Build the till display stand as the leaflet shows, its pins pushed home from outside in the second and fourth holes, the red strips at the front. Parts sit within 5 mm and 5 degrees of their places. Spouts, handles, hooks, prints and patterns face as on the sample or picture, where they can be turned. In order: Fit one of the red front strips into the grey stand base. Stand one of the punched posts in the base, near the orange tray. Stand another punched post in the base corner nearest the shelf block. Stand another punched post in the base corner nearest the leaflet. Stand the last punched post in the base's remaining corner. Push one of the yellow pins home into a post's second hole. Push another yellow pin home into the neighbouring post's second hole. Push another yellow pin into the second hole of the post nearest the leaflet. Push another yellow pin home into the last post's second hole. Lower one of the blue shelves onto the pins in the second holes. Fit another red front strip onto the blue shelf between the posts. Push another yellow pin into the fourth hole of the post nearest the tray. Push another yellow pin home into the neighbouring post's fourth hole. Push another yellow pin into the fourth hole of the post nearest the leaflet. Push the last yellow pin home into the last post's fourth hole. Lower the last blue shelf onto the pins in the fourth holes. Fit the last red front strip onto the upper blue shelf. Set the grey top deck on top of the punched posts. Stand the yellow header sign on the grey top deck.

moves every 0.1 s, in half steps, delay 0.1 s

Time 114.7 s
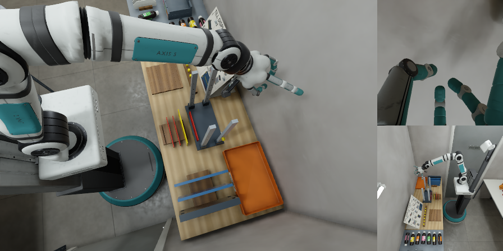C571 R565622337572568515519460590027t500479646i613463629m512517647r487517647l388464630e429548298

R407506589505496502500
R402512585506492503500
R401518583508490503500
R401526579508488503500
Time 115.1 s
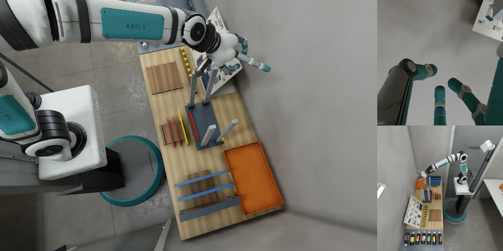C571 R544624357570568521516457589027t500479646i613463629m512517647r487517647l388464630e418544299

R402536576506486503500
R406546571505482504500
R409558568502478508500
R414570565498476510500
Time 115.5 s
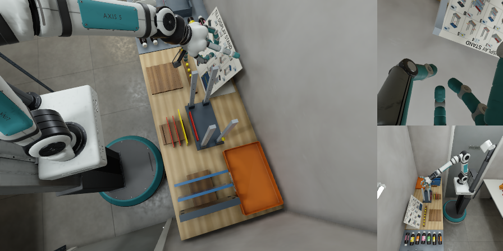C571 R521635376564569532505454589027t500479646i613463629m512517647r487517647l388464630e410543299

R422580563494476510500
R435592561489476510500
R448600556487476509500
R468612546482476509500
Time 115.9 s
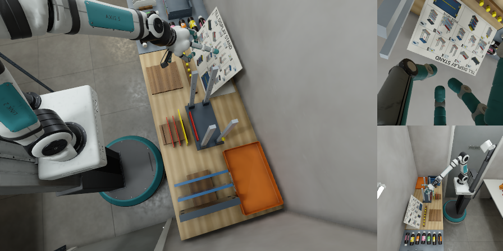C571 R508652388554575537494459591027t500479646i613463629m512517647r487517647l388464630e413544305

R483620536480478508500
R496626527479478507500
R505626522479480507500
R512626519479482504500
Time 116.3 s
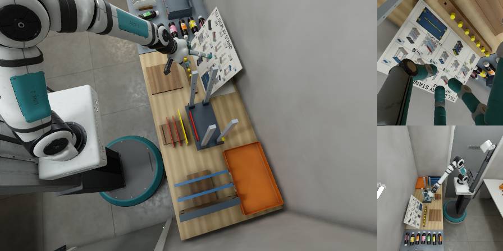C571 R505679396544584533480474594027t500479646i613463629m512517647r487517647l388464630e426553320

R515624517480482501500
R517624516480482501500
R519624515481482499500
R520620512483482498500
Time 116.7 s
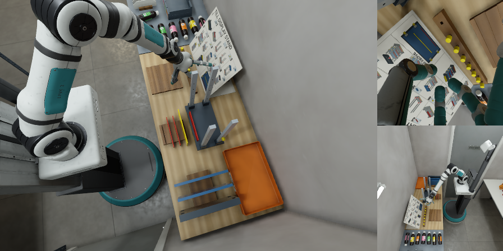C571 R508707400538589524468488594027t500479646i613463629m512517647r487517647l388464630e439569336

R520612512485484497500
R515586508487488498500
R509558504492492497500
R504528503496496497500
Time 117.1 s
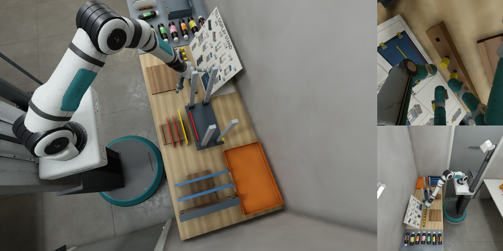C571 R512729403537591518458499591027t500479646i613463629m512517647r487517647l388464630e448588346

hold
hold
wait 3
R500498496
hold
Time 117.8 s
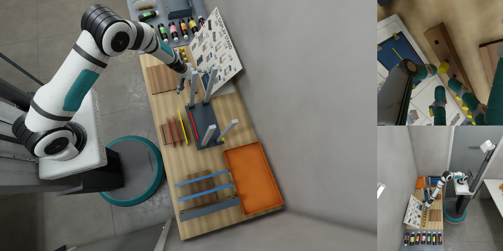C571 R512732403538591518457500590027t500479646i613463629m512517647r487517647l388464630e449591348

hold
R498496496
hold
hold
R501504497
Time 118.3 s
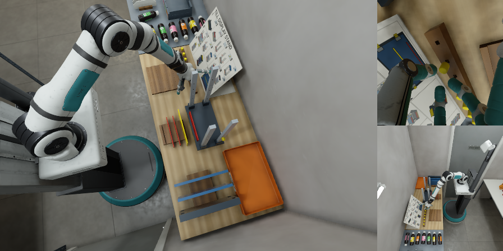C571 R513732403538591518457500590027t500479646i613463629m512517647r487517647l388464630e449591347

R501514497
R500524496
R501528497t500501500m499498500r501499500
R501522497502500499500t500504500m497496500r503496500
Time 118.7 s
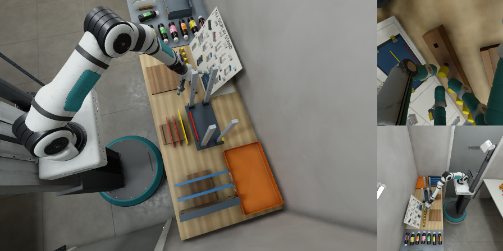C571 R513735403538591518457500590027t500479646i613463629m512517647r487517647l388464630e450594348

R498514496m497496500
Rt500504500m497495500r503496500
Rt500504500m497495500r503496500
Rt500504501m497495500r503496500
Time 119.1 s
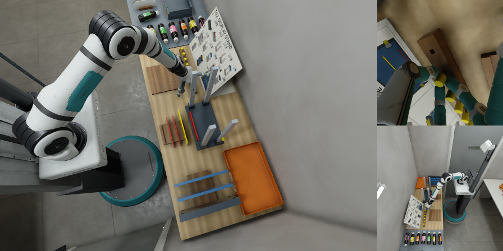C571 R513739403538591518457500590018t500483646i613463629m510513647r490514647l388464630e451597349

Rt500504500m496495499r503496499
R499496498t500501499m498498498r501499499
R499490498t500511493i498501502m493491493r506492494l502501502
R498472496t500522485i496501504m488484486r512484487l506502505
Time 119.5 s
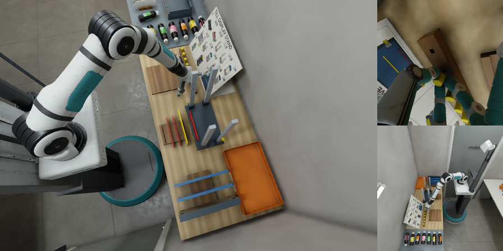C571 R513738403538591518457500590013t500484648i613463629m508511648r491511647l388464630e451596349

R498456496t500527480i494502505m485479482r515480483
R498458496i494502505l506502505
R498472496i494502505l506502505
R498486496t500525482i494502505l506502505
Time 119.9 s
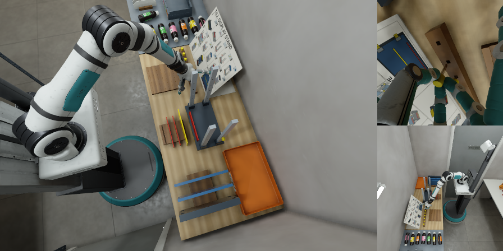C571 R513731402538591519457500590009t500487645i606465634m506510646r493510646l394466635e449590347

Ri494502504m487479483l506502504
Ri494502504r514480484l506502504
Ri494502504l506502504
R496494497i493502504l506502504
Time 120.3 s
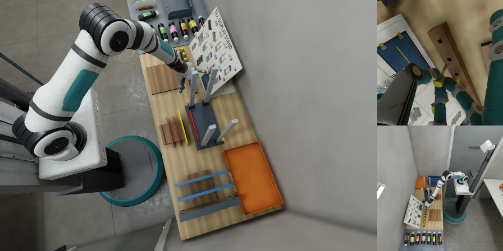C571 R513730402538591518457500590009t500487645i600468639m507510646r493510646l401468640e449590347

R492478493501502502500i493502504
R487454489504504503500
R480426479506506503500i496502502l501500500
R473404474507508505500
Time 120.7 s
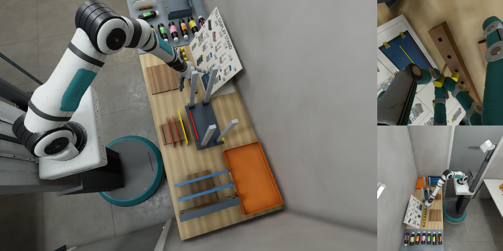C571 R512725402537591519458498591009t500487645i593470644m507510646r493510646l406470644e448586345

R469394471507508505500
R469394471507510505500i498500501r513480484l502501501
R471394470508510507500
R471394470508508507500
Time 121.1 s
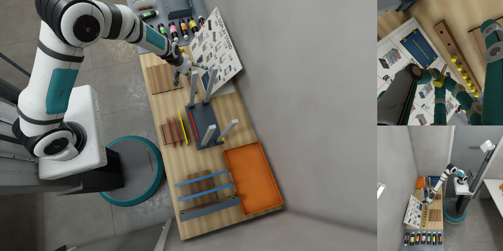C571 R505701396535591522465491593009t500487645i590471645m507510646r493510646l408470644e437564331

R472394467509508509500
R471394466511508508500
R474394464511508508500
R476394458512510510500
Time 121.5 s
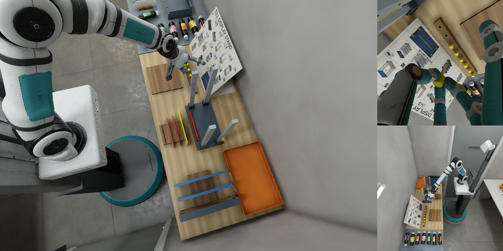C571 R500681390533591526471483594009t500487645i589471645m507510646r493510646l409471645e428553320

R482396453513510511500
R488402443514510513500
R500412430515512517500
R507422418516514519500
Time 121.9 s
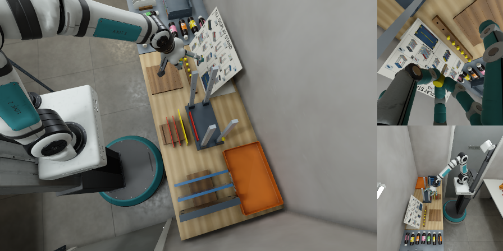C571 R496659380528590533480472594009t500487645i589471645m507510646r493510646l409471645e415545304

R513434408517516520500
R516444401518518522500
R521452397518520522500
R523458393517520520500m488479484l501500500
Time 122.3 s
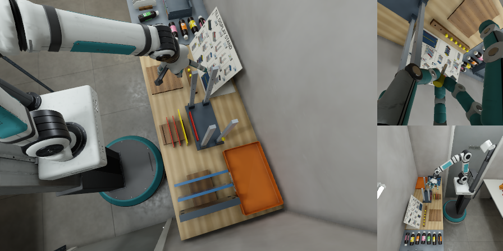C571 R498644362519589542496458590009t500487645i589471645m507510646r493510646l409471645e406542293

R522466391516520521500
R521472390516520523500
R522480387516520523500
R522488387516522523500
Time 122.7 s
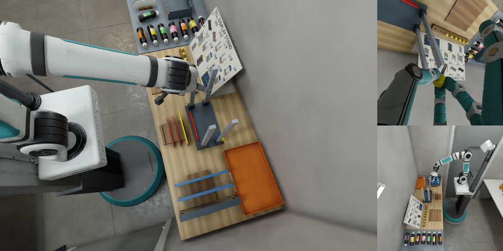C571 R503636339512585552517447583009t500487645i589471645m507510646r493510646l410471645e404541289

R522498387516522523500
R520508388515522524500
R518522396516522526500
R516536406517522527500
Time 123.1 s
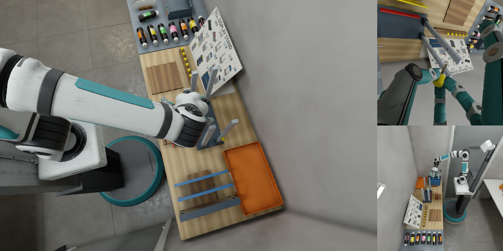C571 R508636312506578562543442569009t500487645i589471645m507510646r493510646l410471645e415543285

R514552418517522527500
R511566431517520527500
R509580443515520528500
R509590452515520528500
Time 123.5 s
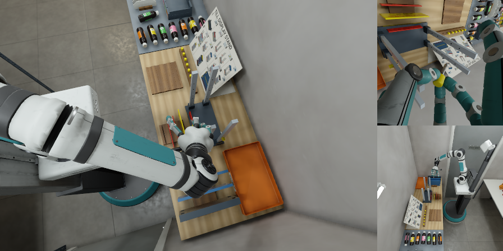C571 R511646297502571570562444555009t500487645i589471645m507510646r493510646l410471645e427547278

R512598462514520527500
R515602468512522528500
R518604475509520527500
R525604483506518524500
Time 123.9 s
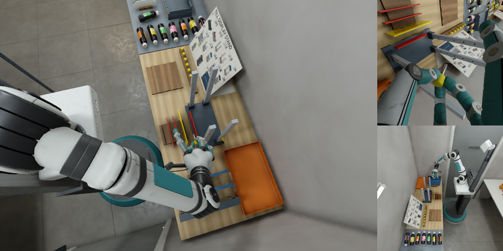C571 R514667289499563578580454539009t500487645i589471645m507510646r493510646l410471645e445558268

R532604492501516520500
R536600499498514517500
R536586504495508512500
R536572508491506509500
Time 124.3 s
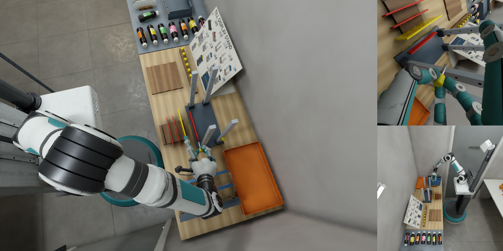C571 R522692287497561579591469527009t500487645i589471645m507510646r493510646l410471645e463578261

R531556511491504505500m489478484r512479484l501500500
R526546511492502502500
R519538510
R513534511
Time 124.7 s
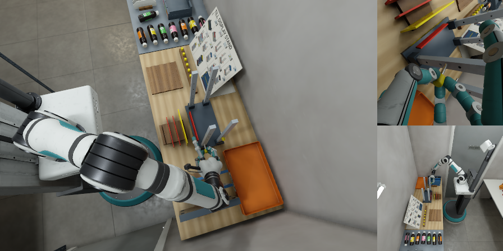C571 R528704288496565576593474527009t500486645i589471645m507509646r492510646l411471645e468585262

R509524509
R505516504
R501506502
hold
